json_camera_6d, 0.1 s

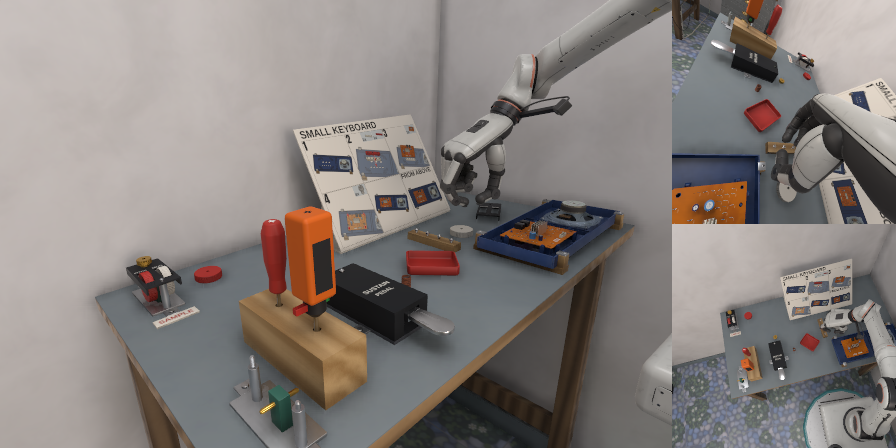R 289 -39 876, 4 94 33, -97 12 -22, 6, tips 25 46 154, 26 85 156, 9 62 105, -15 57 94, -30 55 85. Camera 364, -4 -94 -33
{"arm": {"position": [0.289, -0.039, 0.876], "rotation": [0.244, 0.307, -0.920, -0.969, 0.117, -0.218], "gripper": 0.006, "thumb": [0.025, 0.046, 0.154], "index": [0.026, 0.085, 0.156], "middle": [0.009, 0.062, 0.105], "ring": [-0.015, 0.057, 0.094], "little": [-0.030, 0.055, 0.085]}}

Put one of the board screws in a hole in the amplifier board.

{"arm": {"position": [0.275, -0.036, 0.878], "rotation": [0.344, 0.292, -0.892, -0.938, 0.149, -0.313], "gripper": 0.006, "thumb": [0.024, 0.047, 0.154], "index": [0.025, 0.087, 0.157], "middle": [0.009, 0.063, 0.106], "ring": [-0.015, 0.057, 0.094], "little": [-0.030, 0.055, 0.085]}}
